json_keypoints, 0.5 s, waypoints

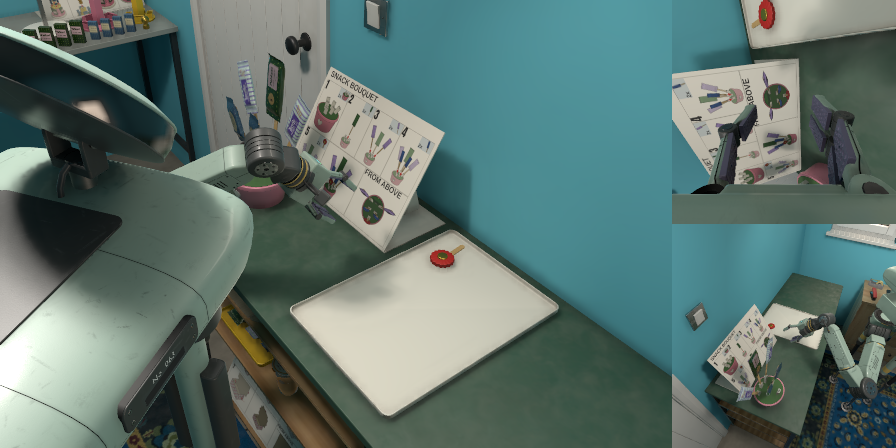R 707 -112 164, 59 -36 -72, -54 49 -68, 68. Base. Camera -305 -457 923, 75 26 -61, 33 -94 0
{"arm": {"points": [636.2, -68.6, 250.7, 730.4, -133.9, 194.0, 682.9, -90.3, 133.7]}, "base": [0.0, 0.0, 0.000]}

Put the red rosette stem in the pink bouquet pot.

{"arm": {"points": [668.6, -209.7, 244.4, 717.1, -280.8, 149.8, 710.5, -196.5, 124.3]}, "base": [0.1, 0.1, 0.000]}
